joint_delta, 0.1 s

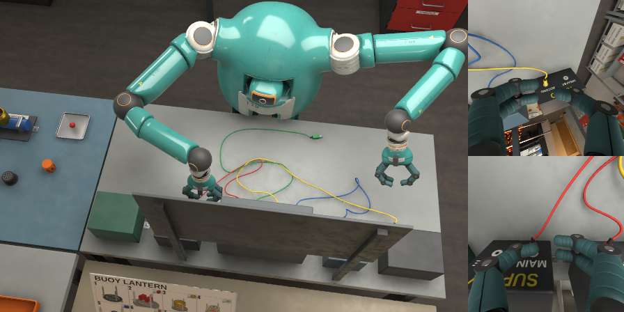R joints 79 57 -62 105 77 -88 -30, 492 -173 61, 15 0 -99, -6 100 -1, 21, tips 0 -19 130, 12 18 130, -12 21 130. L joints 98 116 -95 136 65 -64 -52, 393 448 141, 48 25 -84, 13 93 34, 20, tips 0 19 130, 12 -18 131, -12 -18 131. Torso joints 471. Base. Camera 1007 9 1469, -44 -6 -90, -13 99 -1

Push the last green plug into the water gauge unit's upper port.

R500490490609439520490499t500499500i500501500m500498500 L500500500500500500499501t500501500i500499500m500499500
